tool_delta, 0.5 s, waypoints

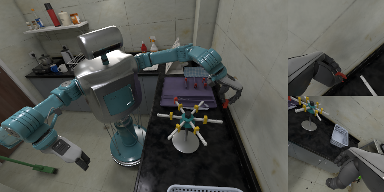R -310 454 235, -21 97 15, 86 26 -44, 52, tips 15 14 124, 21 80 125, 4 80 125. L 321 449 460, 0 100 0, -98 0 17, 10, tips 14 -34 124, 24 -59 126, 6 -60 125. Base. Camera 766, -9 62 78, 99 14 0

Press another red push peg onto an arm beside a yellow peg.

R500500500500500500501t500500500i500500500m500500500 L528516507500500506490t502492498i500503499m500503499 B500500500
